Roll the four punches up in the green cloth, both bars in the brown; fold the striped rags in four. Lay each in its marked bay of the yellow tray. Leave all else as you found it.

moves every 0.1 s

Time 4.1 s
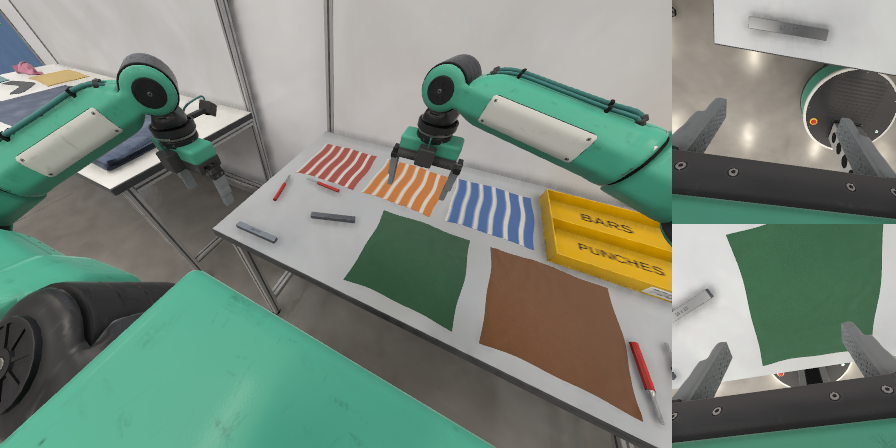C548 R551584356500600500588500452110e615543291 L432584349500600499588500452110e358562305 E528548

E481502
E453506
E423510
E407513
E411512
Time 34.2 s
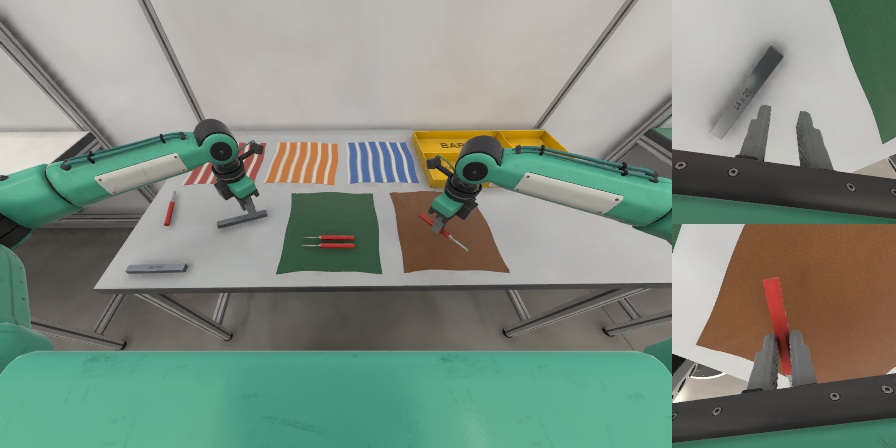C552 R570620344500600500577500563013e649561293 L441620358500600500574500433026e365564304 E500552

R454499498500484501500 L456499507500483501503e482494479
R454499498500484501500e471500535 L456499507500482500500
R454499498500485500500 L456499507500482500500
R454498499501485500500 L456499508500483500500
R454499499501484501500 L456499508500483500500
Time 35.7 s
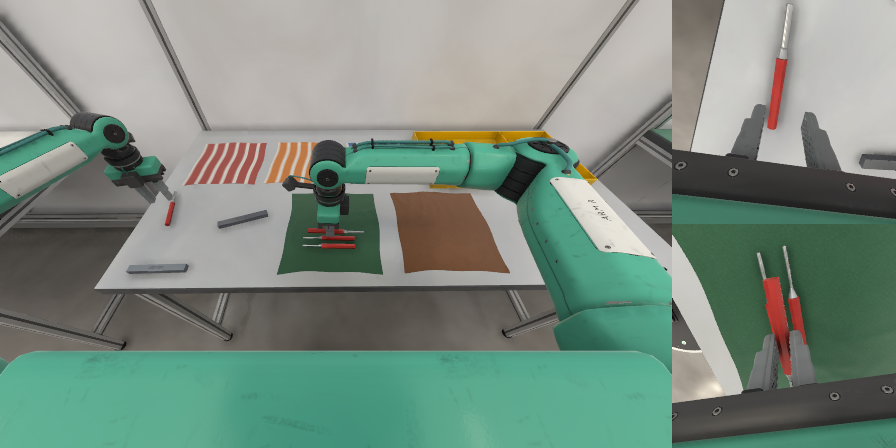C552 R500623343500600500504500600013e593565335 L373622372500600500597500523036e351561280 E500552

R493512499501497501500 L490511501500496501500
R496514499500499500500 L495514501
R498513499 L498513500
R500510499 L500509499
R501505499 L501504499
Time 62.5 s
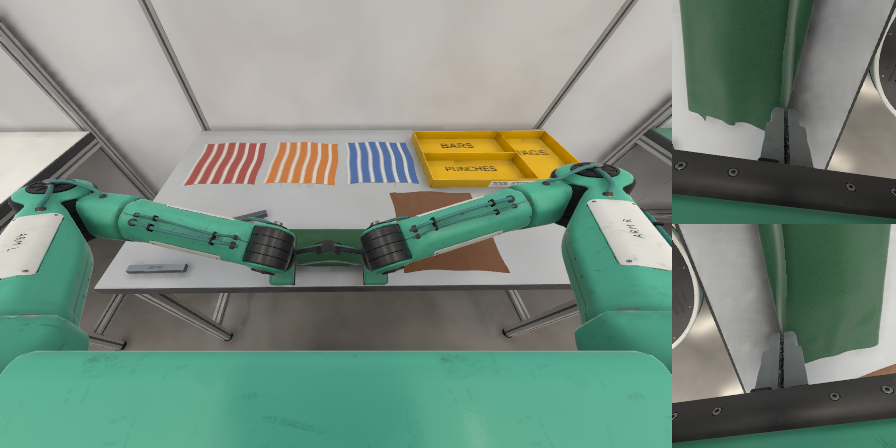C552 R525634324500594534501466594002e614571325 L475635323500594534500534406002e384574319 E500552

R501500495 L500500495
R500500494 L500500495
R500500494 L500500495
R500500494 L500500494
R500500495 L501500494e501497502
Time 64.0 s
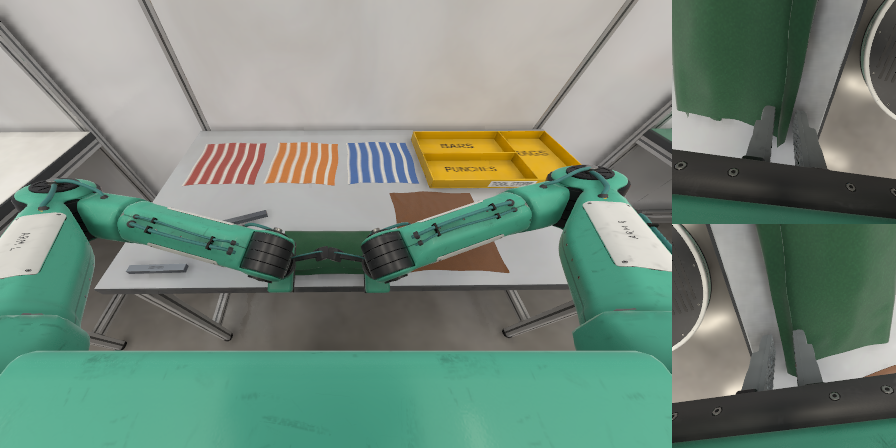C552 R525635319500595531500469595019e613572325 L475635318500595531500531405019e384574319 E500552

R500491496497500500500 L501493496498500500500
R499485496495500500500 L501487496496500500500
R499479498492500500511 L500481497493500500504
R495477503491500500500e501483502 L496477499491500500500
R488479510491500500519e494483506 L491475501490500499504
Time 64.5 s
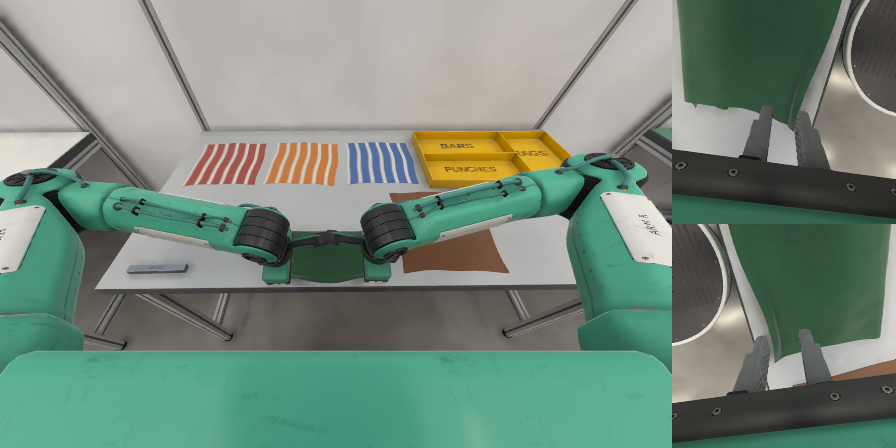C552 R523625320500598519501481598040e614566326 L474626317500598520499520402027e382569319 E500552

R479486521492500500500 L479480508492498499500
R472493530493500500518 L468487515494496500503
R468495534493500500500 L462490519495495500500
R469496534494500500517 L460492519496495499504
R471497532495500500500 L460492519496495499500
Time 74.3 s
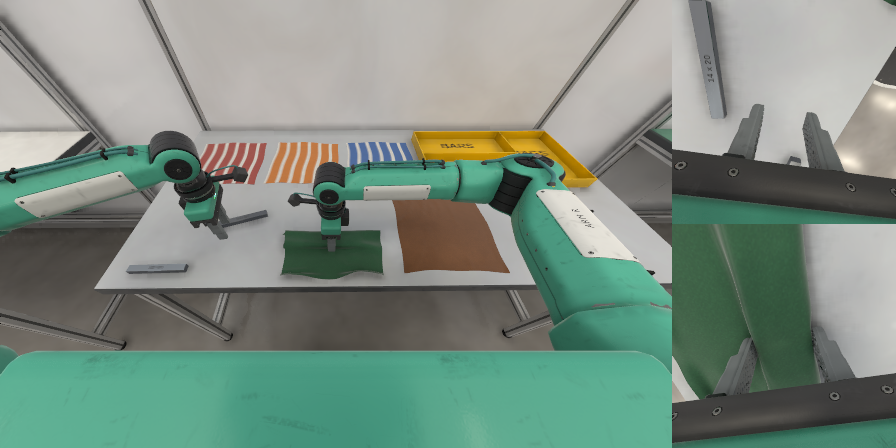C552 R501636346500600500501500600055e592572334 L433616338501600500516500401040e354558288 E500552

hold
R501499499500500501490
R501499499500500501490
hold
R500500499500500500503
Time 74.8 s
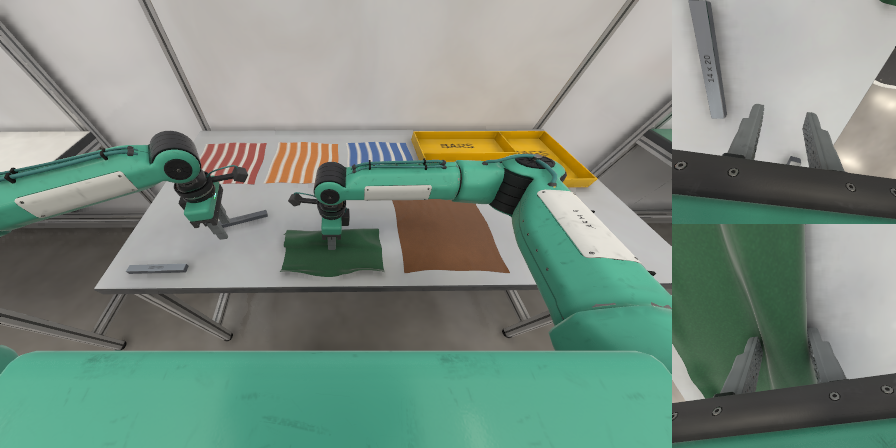C552 R501636346500600500500500600045e593572334 L433616338500600500516500401040e354558288 E500552

R500500499500500500492
R501499499500500500490
R501499499500500500490
hold
R501499499501500500490
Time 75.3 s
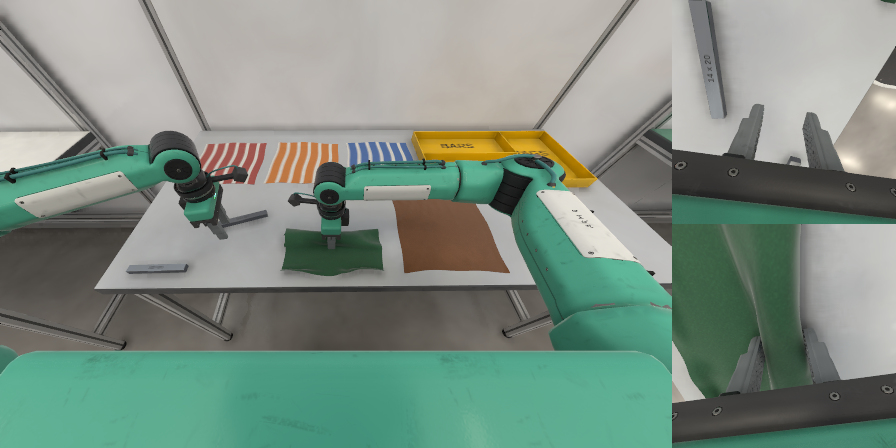C552 R501636346500600500500500600039e593572334 L433616338500600500516500401040e354558288 E500552

R501499499501500500490
R501499499500500500490
R501499499500500500490
R501499499500500500490
R501499499500500500490
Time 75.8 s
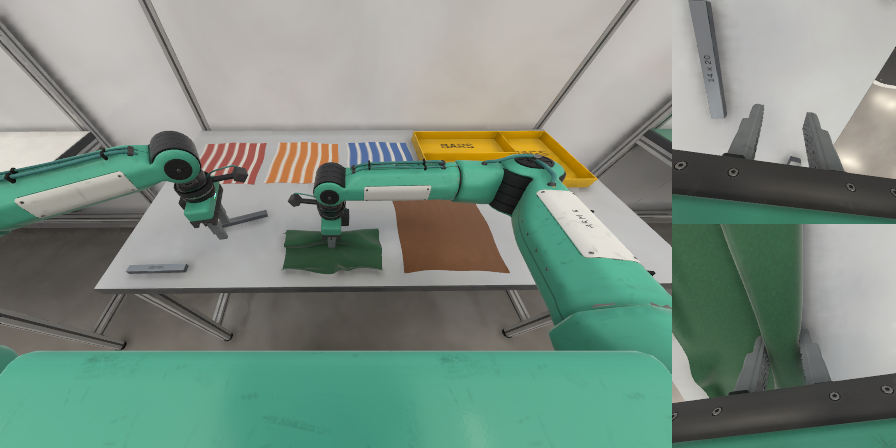C552 R501636346500600500501500600029e593572334 L433616338500600500516500401040e354558288 E500552

hold
hold
hold
hold
hold
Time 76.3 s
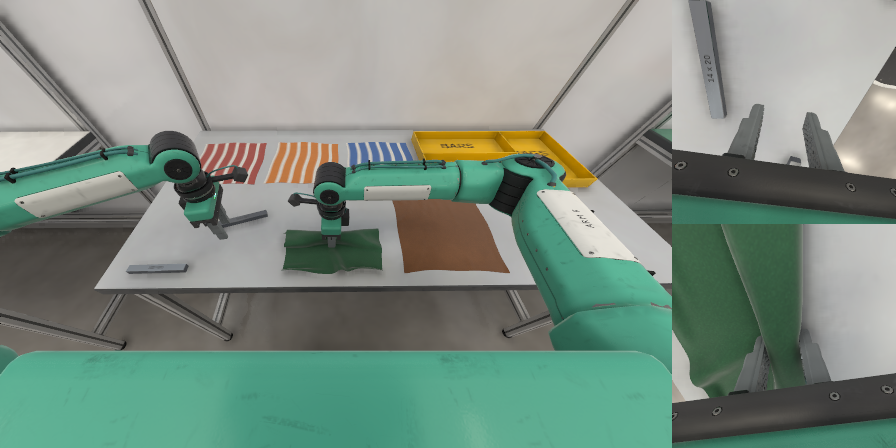C552 R501636346500600500501500600029e593572334 L433616338500600500516500401040e354558288 E500552

hold
hold
R500494499
R500487499e499490502
R501479499
R501472499
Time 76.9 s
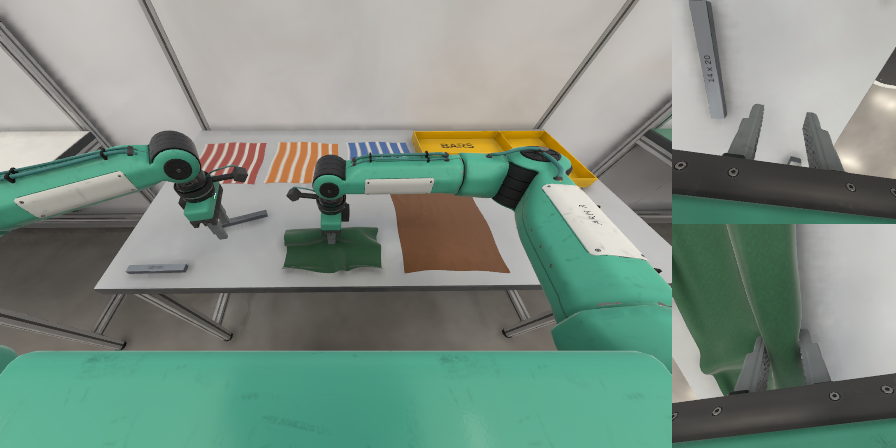C552 R501630345500600500501500600028e593569334 L433615338501600500516500401040e354558288 E500552

R501469499
R501468500
R501470499
R501472499500500500490
R501476499500500500481
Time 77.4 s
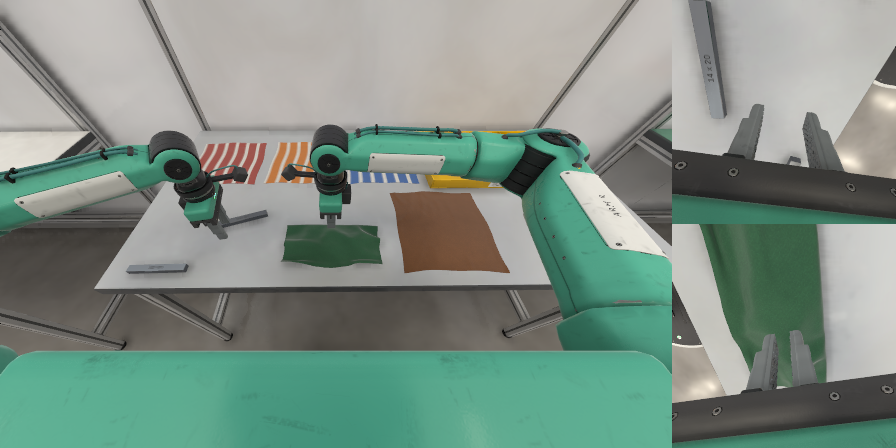C552 R501614346500600500500500600002e593561335 L433615338501600500516500401040e354558288 E500552

R501485499
hold
hold
R504501497 L506500498
R507502494500500500510 L511501496500501500500
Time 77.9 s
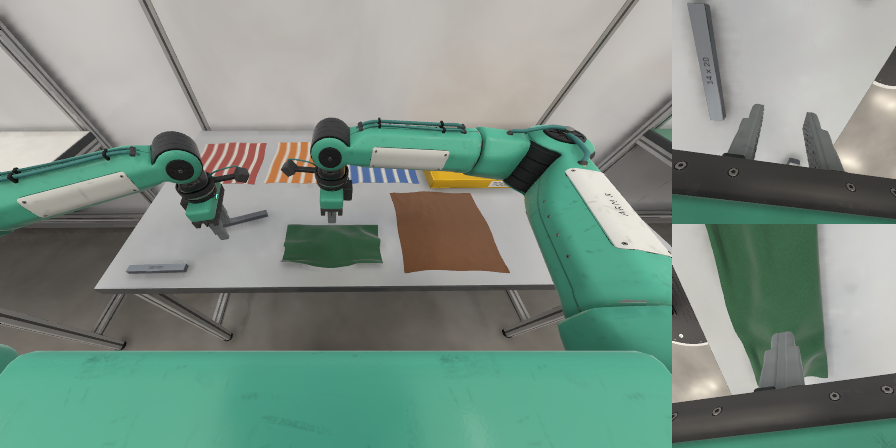C552 R502612345500600500500500600000e594559335 L435616338501600500516500401040e355558288 E500552

R511504492500500500508 L518502494500502500500
R514505490500500500512 L523502493500503500497
R518507487 L530504491500504500500
R521509485500500500510 L535505490500504500500
R524510483 L538506489500504500500
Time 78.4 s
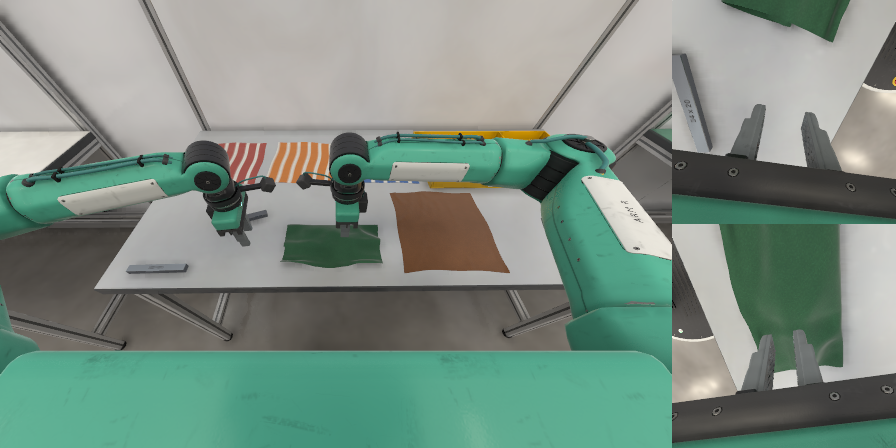C552 R510616339500600500500500600019e602562332 L448618334501600500510500401037e361561298 E500552

R525510482500500500507 L540506489500504500497e527505531
R525511482 L541506488500505500500e528503531
R524511483500500500505 L540505488500505500500
R520511486 L535506490500504500500
R514510489 L529507492500504500500
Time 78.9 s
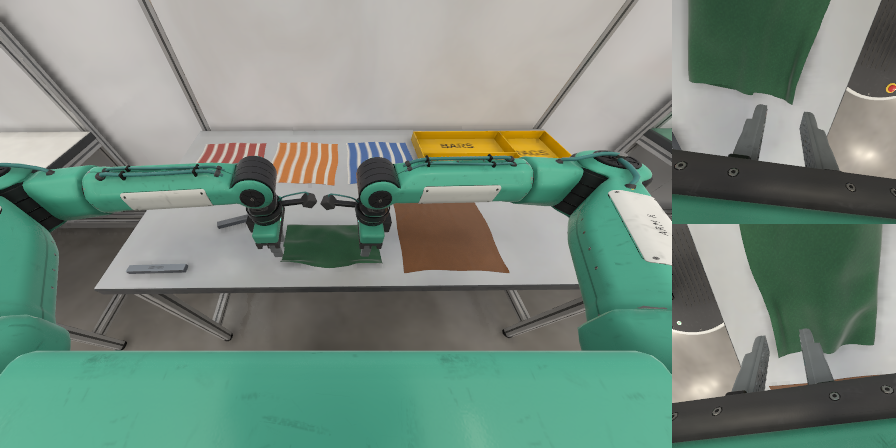C552 R523623330500600501501499600031e614565326 L470622328500600500501500400034e376564314 E500552

R509511492 L520510494
R506512495 L513512496500501500500
R503512496 L507513497
R502512498 L504514498
R501510498 L502513498
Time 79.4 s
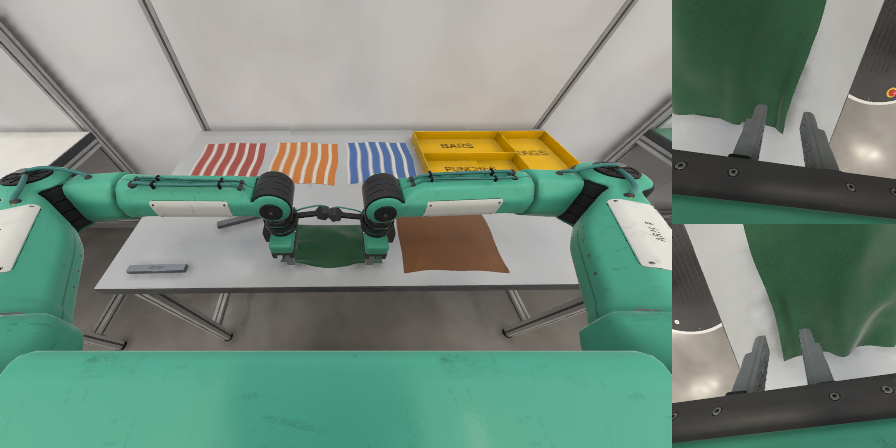C552 R525630328500600500501500600031e617569323 L475630326500600500499500400034e382568319 E500552

R500507499 L501509499
L500504499
R500501499 L500501499
hold
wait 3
L499499499
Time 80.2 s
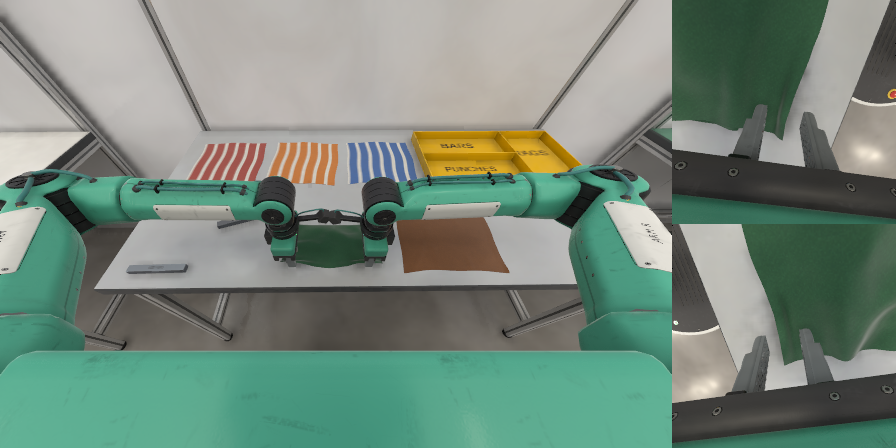C552 R525632328500600500501500600031e617570323 L475632326500600500499500400034e383570319 E500552

hold
hold
hold
R500502501500500500497 L500502501500500500495
R500504503 L500505503500500500492
R499505504500500500497 L500506503
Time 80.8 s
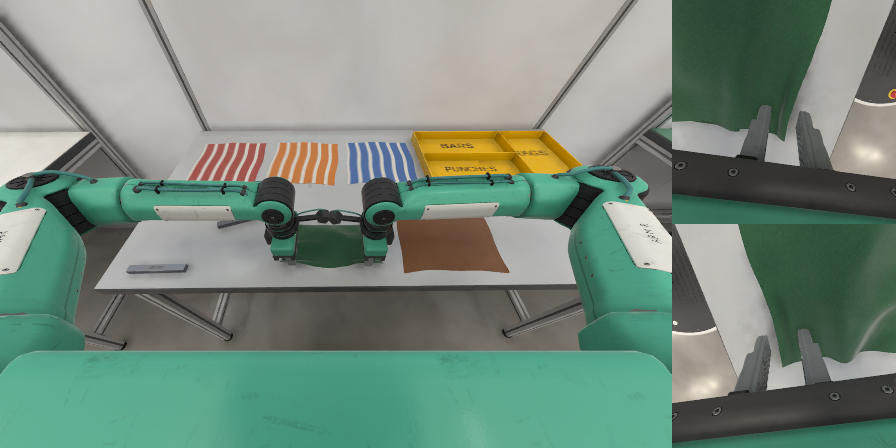C552 R525633329500600500501500600028e617571323 L475633327500600500499500400026e382571319 E500552

R499506504500500500496 L500505503
R500505502 L500505503
R501504501 L500505502
R500504501 L500504500
R500504500e499499501 L500504500501500500497
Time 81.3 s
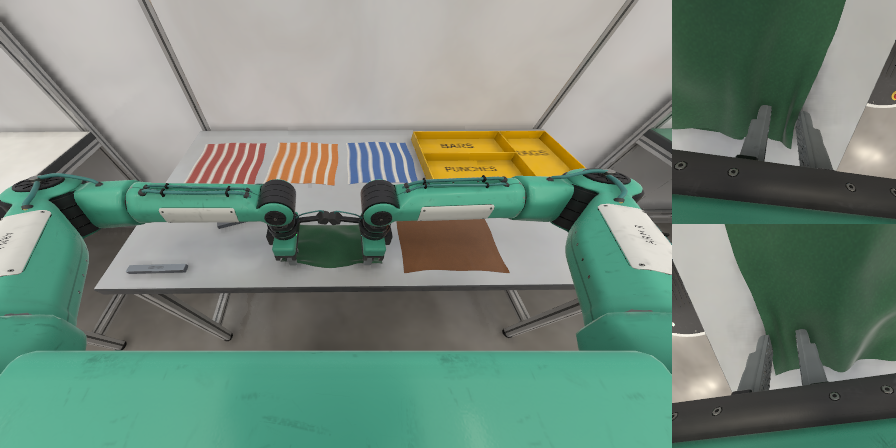C552 R525636331500600500501500600024e617572323 L475636329500600500499500400026e383572318 E500552

R500504500 L500504500
R500503500 L500504499
R500502499
hold
hold
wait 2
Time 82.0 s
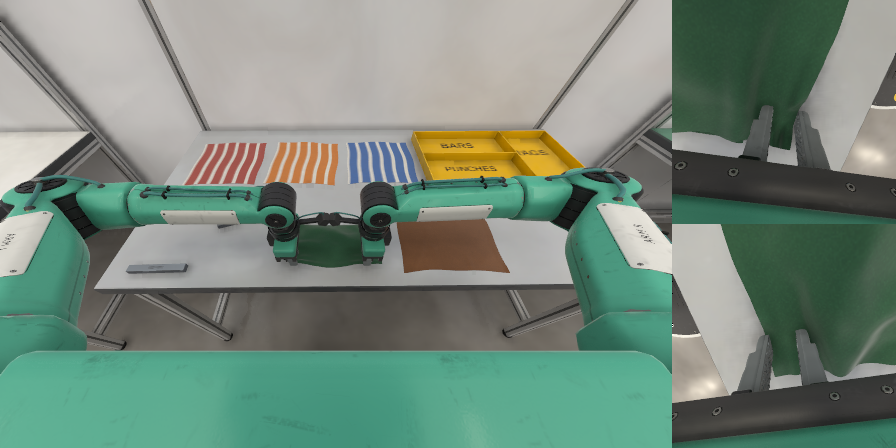C552 R525637331500600500501500600024e616572323 L475637329500600500499500400023e383573318 E500552

R500501499500500500493 L500501499500500500496
R500501498
hold
R500501499500500500503
R500501499500500500497 L500501499500500500495
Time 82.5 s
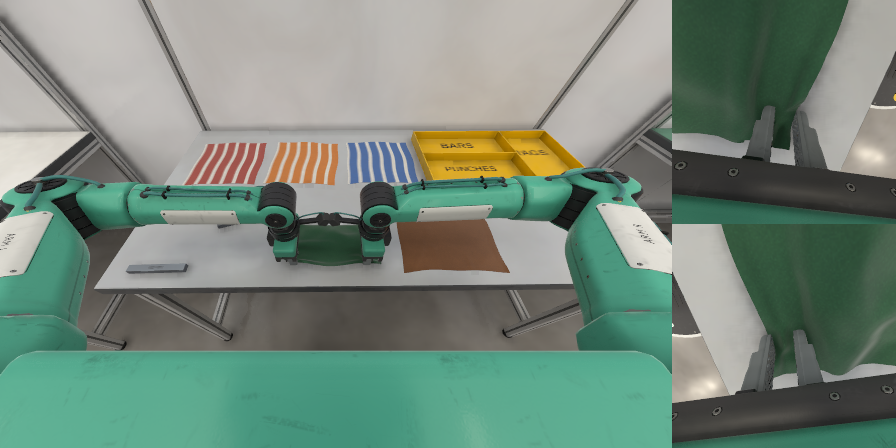C552 R525637331500600500501500600020e616572324 L475637329500600500499500400014e383573318 E500552

hold
R501501498
hold
hold
R500501499500500500497 L500501499500500500497
hold
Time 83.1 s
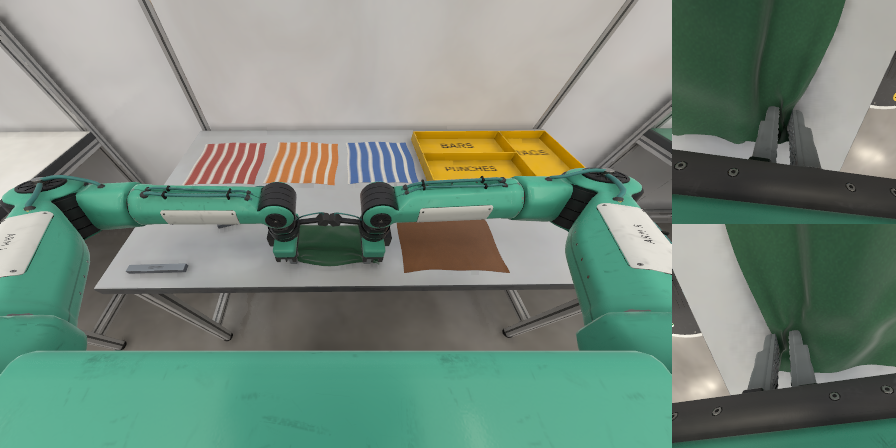C552 R525637331500600500500500600011e617572323 L475637329500600500499500400011e383573318 E500552

R500501499500500500497 L500501498500500500497
R500501498
hold
hold
R500501498500500500497 L500501498500500500497
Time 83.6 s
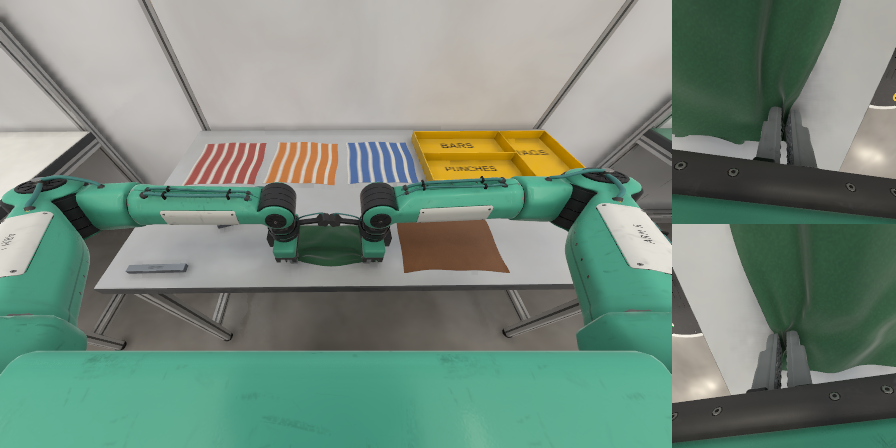C552 R525637330500600500500500600007e616572323 L475637329500600500499500400007e383573318 E500552

hold
R500501498500500500505 L499501498500500500505
R501501498500500500495 L499501498500500500495
hold
hold
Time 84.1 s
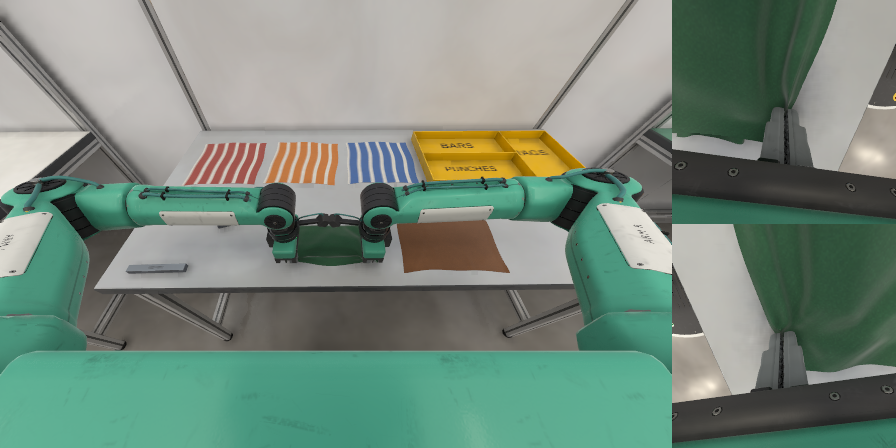C552 R525637330500600500500500600002e617572323 L475637328501600500499500400002e382573318 E500552

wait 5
R500498497 L500497497
R500495495 L500494495
R500493494 L500493494
R500493493 L500494494
R500495493 L500495494
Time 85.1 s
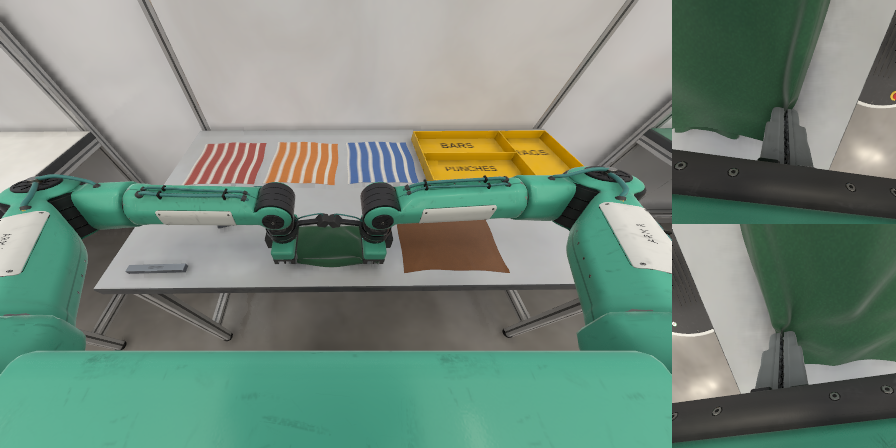C552 R525634328500600500500500600002e617571323 L475635326501600500499500400002e382572318 E500552

R501497494 L500497494
R501497494 L500498493e501495501
R500498493 L500498493e500495501
R500498493 L500498493
R500499493 L500499493
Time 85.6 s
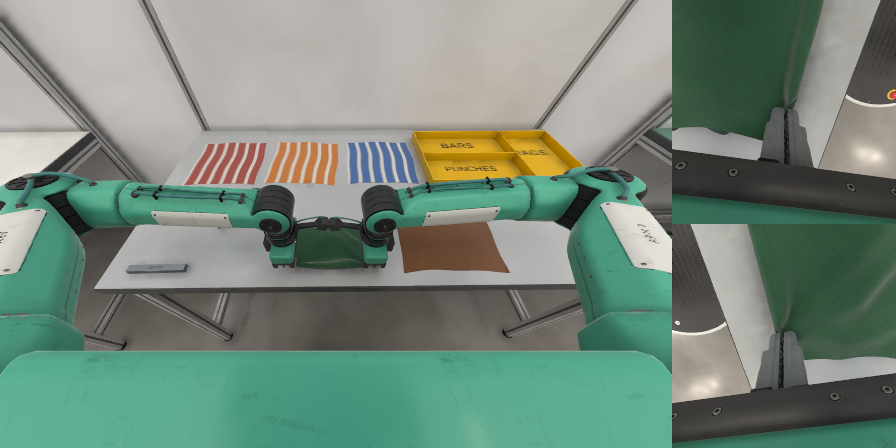C552 R525634325500600500500500600002e617571323 L475634323500600500499500400002e382571318 E500552

R500499495 L500499495
hold
L500499499
hold
hold
R500499497 L500499497
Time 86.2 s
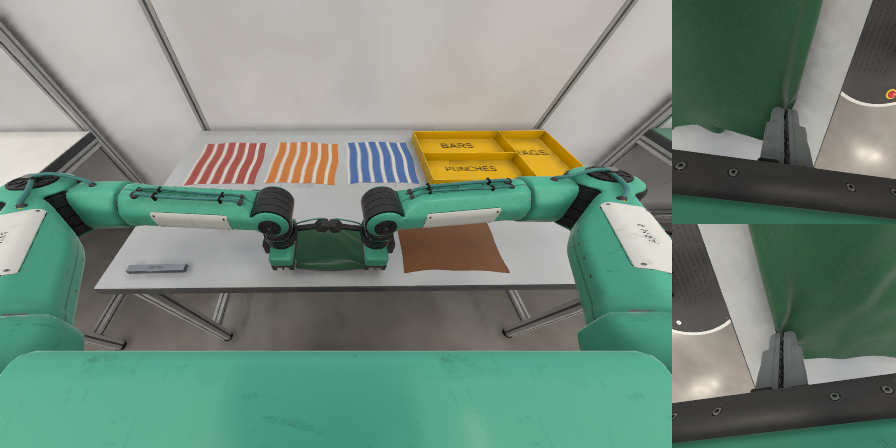C552 R525633324500600500500500600002e617571323 L475634322500600500499500400002e382571318 E500552

R500499494 L500500495
R500500493 L500500494
R500500494 L500500494
R500500494 L500500494
R500500493 L500499494
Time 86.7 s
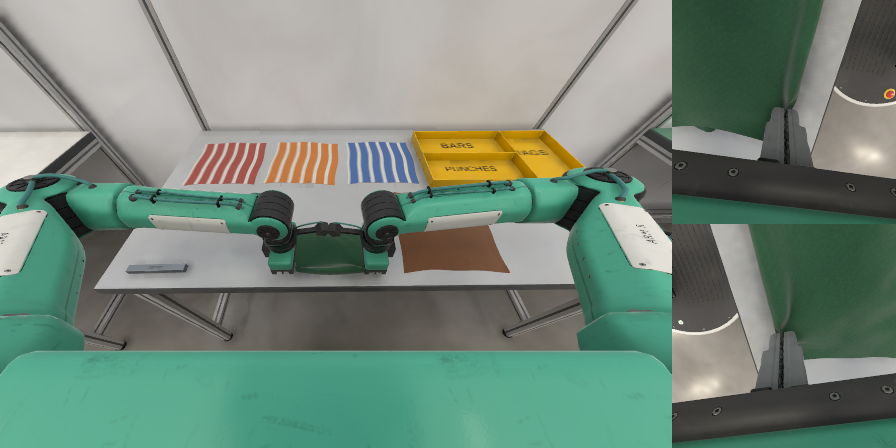C552 R525634321500600500500500600002e617572323 L475634319501600500499500400002e382571318 E500552

R500500493 L501499494
R500499494 L501500495
R500499496 L500500497
hold
hold
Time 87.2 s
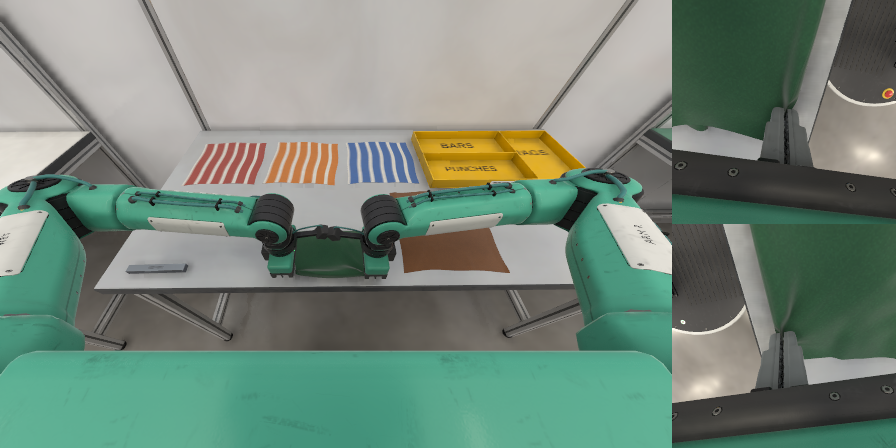C552 R525634319500600500500500600002e617572323 L475634318501600500499500400002e382572318 E500552

hold
R500500498500500500510 L500500497500500500510
R500501496500500500513 L500500496500500500513
R500501495 L500501495
R501500496500500500504 L500500495500500500503
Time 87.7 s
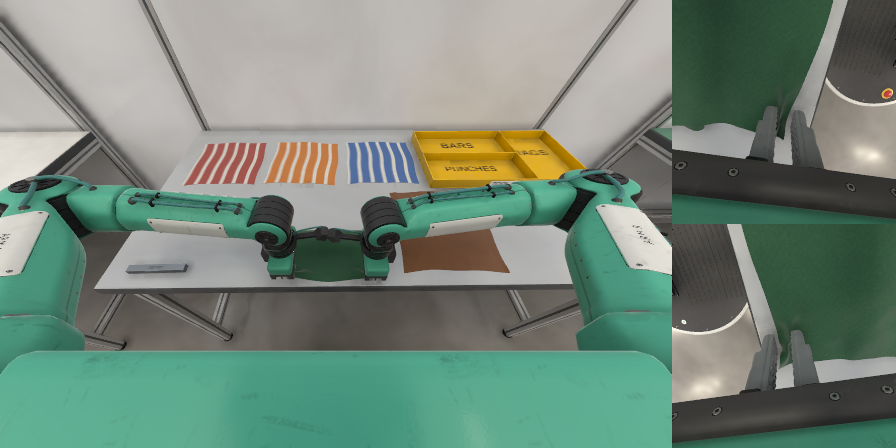C552 R525634318500600500500500600015e617573323 L475634317501600500499500400015e382572318 E500552

R501498496 L501498496
R500495497 L501495497
R500489499 L500489498
R500483500500500500509 L500483500500500500510
R501481505 L500481505
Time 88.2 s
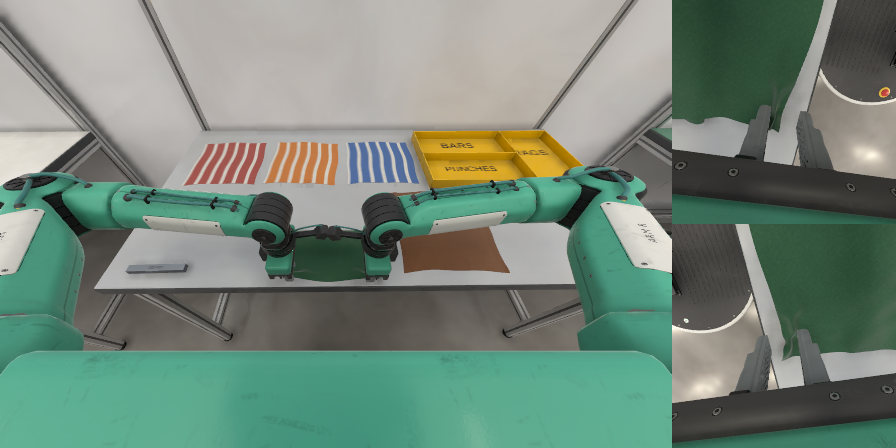C552 R525630317500600500500500600028e617570323 L475630316501600500499500400028e382570318 E500552

R502483512500500500520 L499482512500500500520
R504489525 L498488524
R505496535500500500519 L498495535500500500519
R505499540e503494499 L498499539
R505499539500500500514e502494500 L498499538500500500514
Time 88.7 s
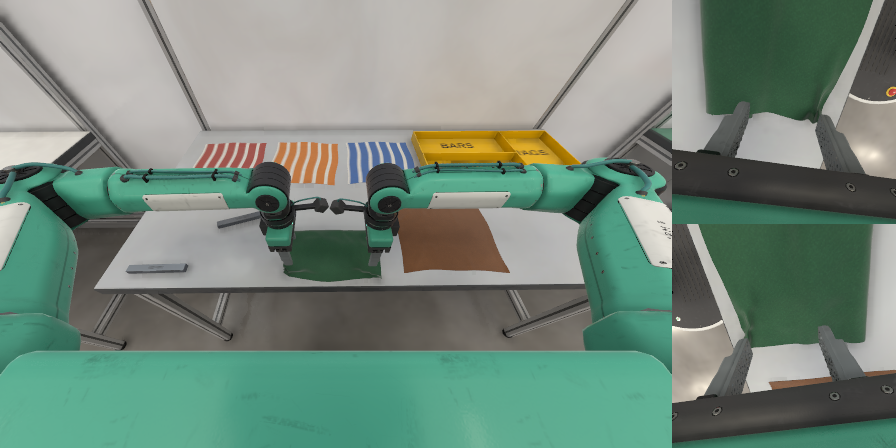C552 R527625332500600500500500600066e619566323 L474625331500600500499500400066e381566318 E500552

R505500533e501498500 L498500532
R504503525e498500501 L499502526501500500500
R503507516 L499506517
R501510509 L499510508
R500511503 L500511503
